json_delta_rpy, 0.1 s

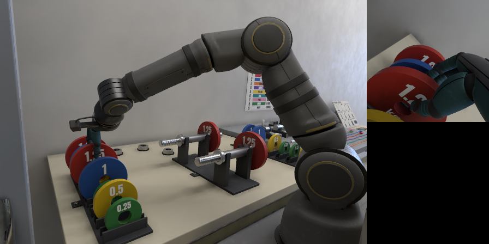R 507 311 107, 22 0 -98, 98 0 22, 22, tips 13 22 105, 20 56 106, 5 57 105. Base. Camera -88 439 301, 80 -57 -18, -57 -82 4

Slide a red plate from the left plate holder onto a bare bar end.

{"arm": {"position": {"x": -0.1, "y": -0.2, "z": -2.0}}}
